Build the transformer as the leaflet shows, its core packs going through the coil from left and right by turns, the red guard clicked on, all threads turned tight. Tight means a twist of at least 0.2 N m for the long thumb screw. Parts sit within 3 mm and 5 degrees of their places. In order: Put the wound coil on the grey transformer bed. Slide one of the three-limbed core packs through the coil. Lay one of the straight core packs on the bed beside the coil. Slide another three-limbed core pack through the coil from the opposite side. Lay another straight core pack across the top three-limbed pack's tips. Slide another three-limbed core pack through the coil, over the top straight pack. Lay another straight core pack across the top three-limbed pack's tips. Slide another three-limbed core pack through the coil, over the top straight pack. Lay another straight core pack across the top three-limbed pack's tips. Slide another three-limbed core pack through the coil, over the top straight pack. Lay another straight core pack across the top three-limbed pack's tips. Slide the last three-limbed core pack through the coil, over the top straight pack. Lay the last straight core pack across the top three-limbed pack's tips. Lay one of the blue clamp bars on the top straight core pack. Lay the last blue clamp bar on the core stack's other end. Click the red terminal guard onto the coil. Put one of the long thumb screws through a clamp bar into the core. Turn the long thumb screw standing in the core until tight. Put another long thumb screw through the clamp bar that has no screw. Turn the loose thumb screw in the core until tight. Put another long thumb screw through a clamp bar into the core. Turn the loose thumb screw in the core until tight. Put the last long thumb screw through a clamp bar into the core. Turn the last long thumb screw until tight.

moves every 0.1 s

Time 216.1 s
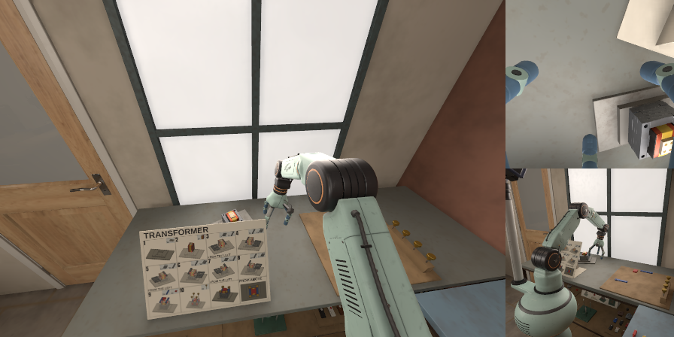C532 R521650383483597482402484508108t500438646i553531647m446531647e545549318

R554506491502482498500
R553506488501482498500
R553506484501482498500
R552506482501483498500
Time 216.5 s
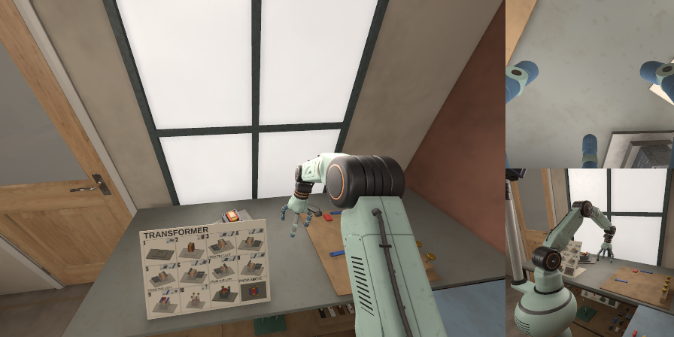C532 R549653377491598481404486477108t500438646i553531647m446531647e554545316

R550506479500483498500
R549506476500484498500
R549506474500484498500
R548506474500485498500
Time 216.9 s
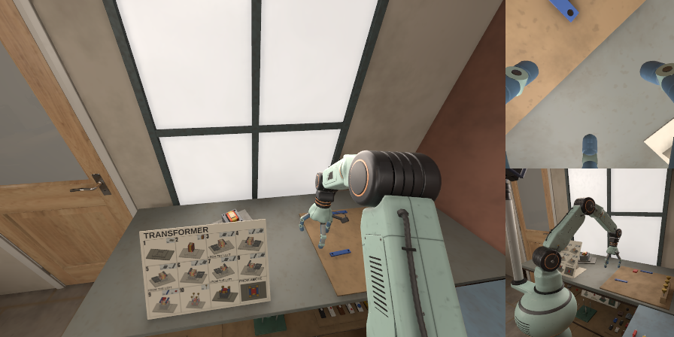C532 R572656367498598480412488453108t500438646i553531647m446531647e563541312

R546506476500487498500
R544506477499488499500
R538505480499490499500
R531504483499493499500
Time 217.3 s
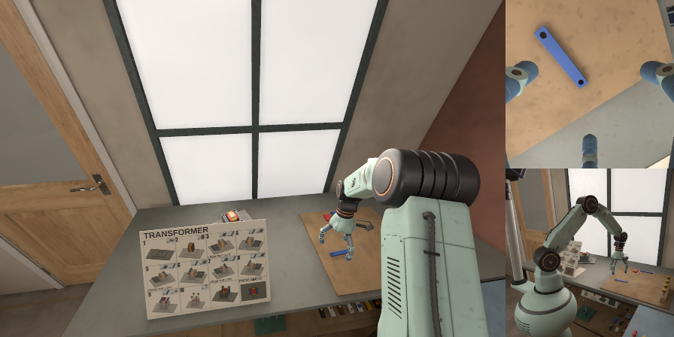C532 R589659359502598480421489440108t500438646i553531647m446531647e571539308

R523502487500495499500
R517502491500496499500
R509501496
hold
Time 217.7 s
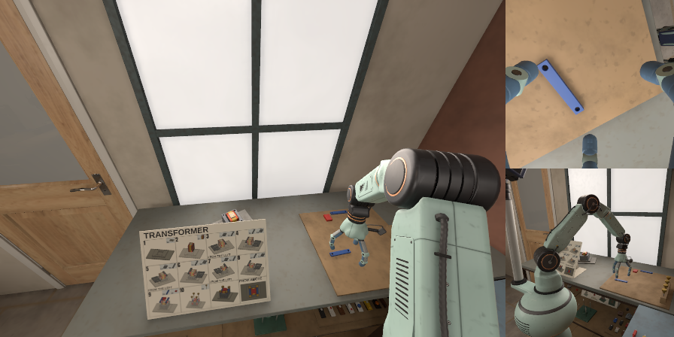C532 R599660354504598480426490434108t500438646i553531647m446531647e574539307

R500500500
hold
R500501500
R500507500
R499513501
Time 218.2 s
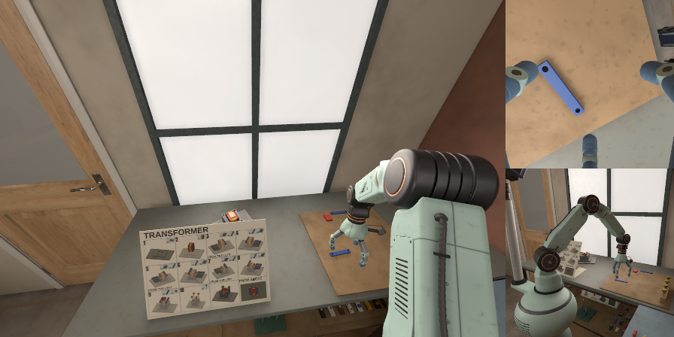C532 R599661354505598480426490434108t500438646i553531647m446531647e574539307

R499517501
R500519501
R500518500
R500515500
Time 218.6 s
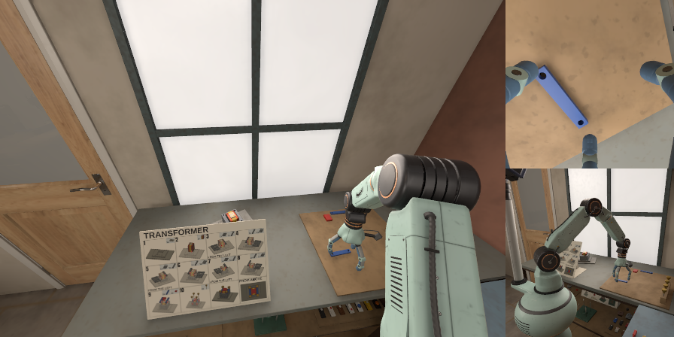C532 R599669354505598479426490434108t500438646i553531647m446531647e576544311

R500511500
R499508500t500506500i496497500m505497500
R499505500t500512500i490494500m510494500
R500502500m510494500
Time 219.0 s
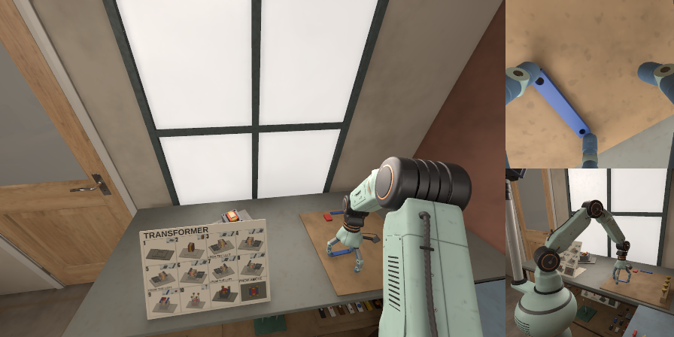C532 R599673354505598480426490434101t500440646i550528647m449530646e576546313

Rt500510500i490494500m499500500
R500501499t500507500i490494499
R500502499t500496500i494497500m501498500
Rt500501500i495497499m510493500
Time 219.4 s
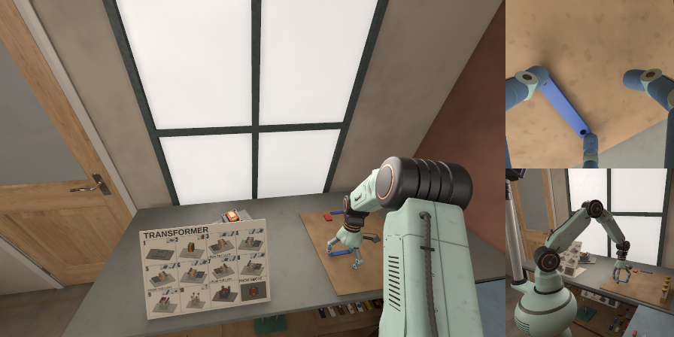C532 R599672354505598480426490434089t500447646i539522646m449531646e576546312

Rt500510499i487493497m522486498
Rt500517499i481489495m527483496
hold
Ri492495498
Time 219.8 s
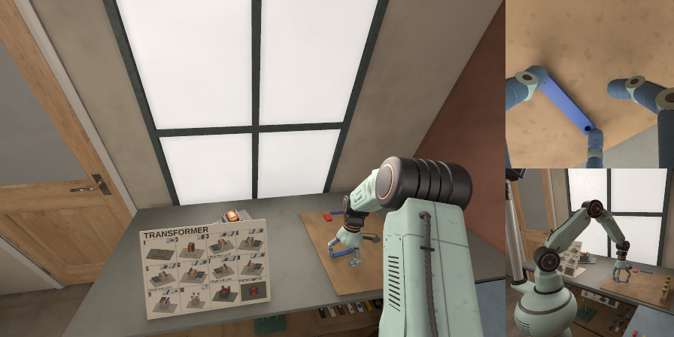C532 R599672354505598480426491434071t500446646i522513643m460533646e576546312

R500502500
hold
hold
R500496500
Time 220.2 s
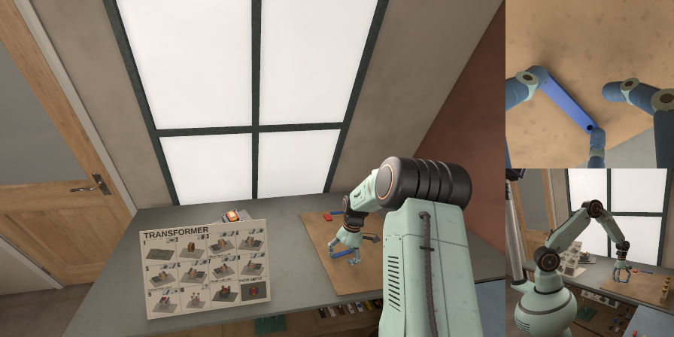C532 R599672354505598480426491434068t500447646i520511642m462533646e576546313

R498488500
R494480502500501501500
R488476504500502500500
R478475509500505500500
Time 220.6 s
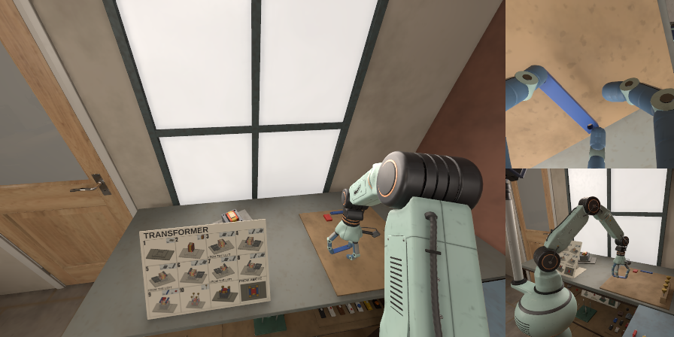C532 R595663355505598480424490436068t500446647i520511642m463533646e573541310

R467477513500508500500
R458480516501510500500
R454483518501511500500
R452485519501512500500
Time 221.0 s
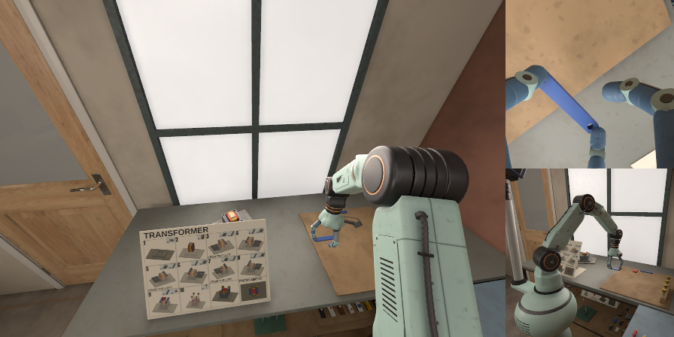C532 R576655362502598481415492448068t500446647i520511642m463533646e565538308

R451486519501513500500
R451486519501514500500
R452486519501515501500
R452486519501516501500
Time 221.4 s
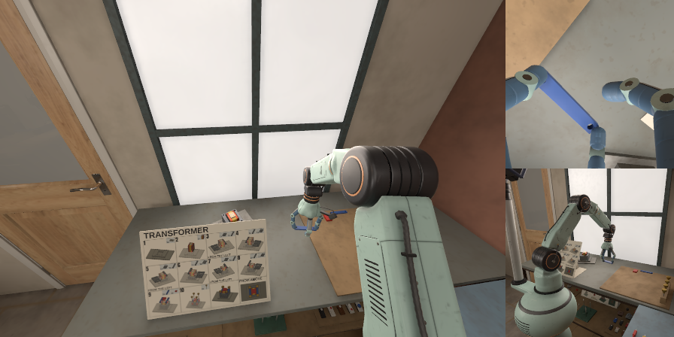C532 R554649370498598482405492468068t500446647i520511642m463533646e555538309

R451486519501516500500
R450487519501516500500
R451487519501516501500
R451487519501516501500
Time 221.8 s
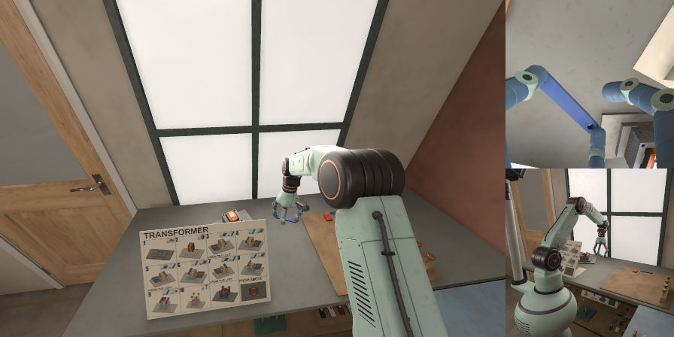C532 R532643378494599484401493492068t500446647i520511642m463533646e546540311

R451489517501516501500
R449493514500517501500
R448496511500516501500
R447500508500515501500
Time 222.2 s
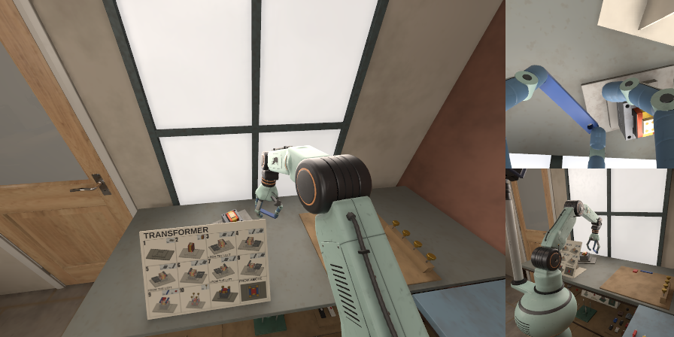C532 R511640383490599486401492514068t500446647i520511642m463533646e537545314

R446503506500516501500
R447506503500515501500
R447508502500514501500
R447508501500513501500
